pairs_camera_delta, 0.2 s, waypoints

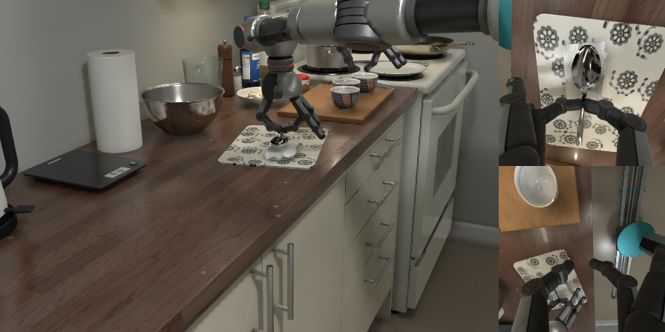R 276 -254 1523, 2 94 34, 89 14 -44, 23, tips 0 -21 145, 23 102 129, 0 19 146, -23 102 129. L 80 -78 1416, 6 94 34, -97 -2 23, 0, tips 0 11 129, 23 -90 139, 0 -6 131, -23 -83 143. Base. Camera 465, -2 -94 -35

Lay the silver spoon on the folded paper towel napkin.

R: position x=+0 y=+0 z=+0 grip=+1 thumb thumb_x=+0 thumb_y=+1 thumb_z=+0 index index_x=+0 index_y=+0 index_z=+0 middle middle_x=+0 middle_y=+0 middle_z=+0 ring ring_x=+0 ring_y=+0 ring_z=+0 | L: position x=+0 y=+13 z=+4 thumb thumb_x=+0 thumb_y=-3 thumb_z=-2 index index_x=+0 index_y=-1 index_z=-1 middle middle_x=+0 middle_y=+5 middle_z=-3 ring ring_x=+0 ring_y=+0 ring_z=+0 | base forward=+0 left=+0 turn_left=+0.0
